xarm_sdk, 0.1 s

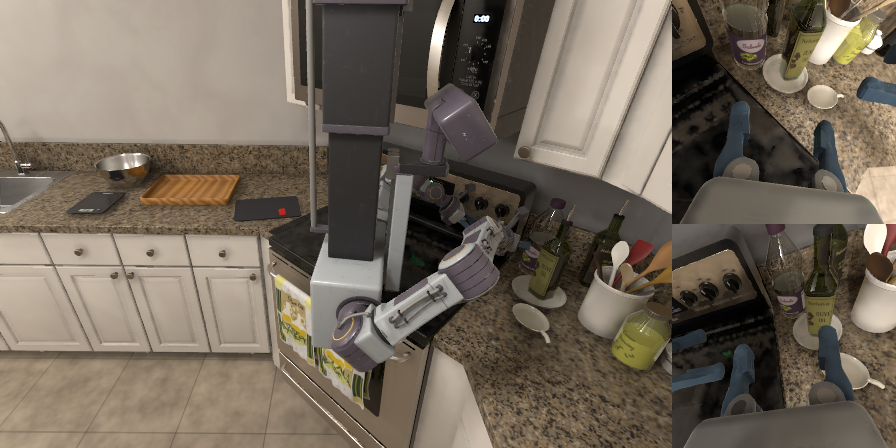R 435 186 250, 56 71 -42, 79 -62 0, 72. L 356 295 222, 81 -3 -59, -4 -100 -1, 72. Base. Camera 62 -751 794, -12 86 -50, 99 15 1
right.set_servo_cartesian([434.8, 186.2, 250.0, -179.7, -65.0, 51.5])
right.set_gripper_position(850)
left.set_servo_cartesian([355.6, 294.9, 222.4, -179.4, -53.8, -2.7])
left.set_gripper_position(850)
base.move(0.0, 0.0, 0.0)

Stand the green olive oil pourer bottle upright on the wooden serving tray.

right.set_servo_cartesian([435.2, 185.7, 250.2, -179.8, -64.9, 51.6])
left.set_servo_cartesian([355.8, 294.4, 222.5, -179.5, -53.8, -2.7])
base.move(40.2, 35.5, -3.5)
